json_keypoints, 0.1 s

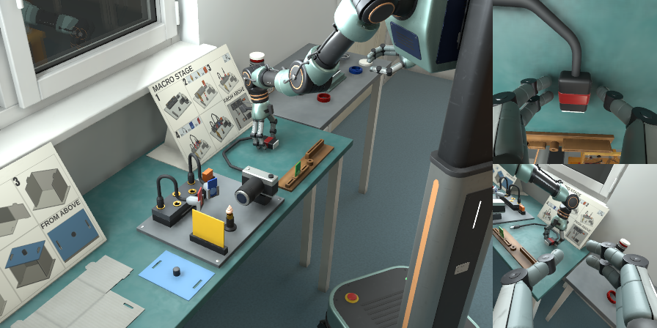R 432 -51 994, 40 88 -24, 87 -29 41, 30, tips 0 -24 146, 12 23 146, -12 23 147. L 503 293 739, -17 -11 -98, 57 -82 0, 59, tips 0 39 145, 12 -38 146, -12 -37 147. Base. Camera -1023 1004 1744, 77 -32 -55, -38 -92 0
{"right": {"points": [383.1, -156.3, 1023.3, 410.1, -43.5, 984.0, 453.1, -57.6, 1004.2], "thumb": [0.0, -23.8, 145.5], "index": [11.5, 22.8, 146.3], "middle": [-11.5, 22.9, 147.0]}, "left": {"points": [523.8, 306.6, 856.6, 526.1, 260.4, 739.0, 480.6, 325.4, 739.3], "thumb": [0.0, 38.5, 145.4], "index": [11.5, -38.4, 146.3], "middle": [-11.5, -37.5, 146.8]}, "base": [0.0, 0.0, 0.000]}

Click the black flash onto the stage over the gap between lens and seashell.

{"right": {"points": [383.3, -156.1, 1023.2, 410.1, -43.2, 983.9, 453.4, -57.4, 1004.2], "thumb": [0.0, -23.9, 145.5], "index": [11.5, 22.9, 146.3], "middle": [-11.5, 23.0, 147.0]}, "left": {"points": [523.5, 307.4, 855.0, 523.5, 264.2, 737.6, 483.1, 322.1, 737.5], "thumb": [0.0, 33.5, 145.4], "index": [11.5, -34.2, 147.1], "middle": [-11.5, -32.5, 146.8]}, "base": [0.1, 0.2, 0.000]}
